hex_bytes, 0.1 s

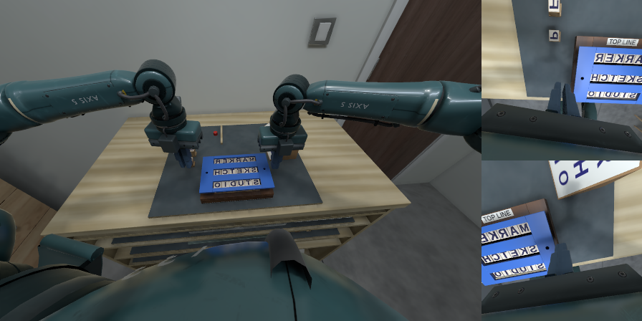R 102 347 324, 0 100 1, 100 0 8, 0. L -149 316 300, 0 100 1, 100 0 -10, 6. Base. Head 12 46. Camera 433, 0 72 70, 100 0 0

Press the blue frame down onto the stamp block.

800800800800800800FFF7F783C85F80A7FF76EFFF800800800800800
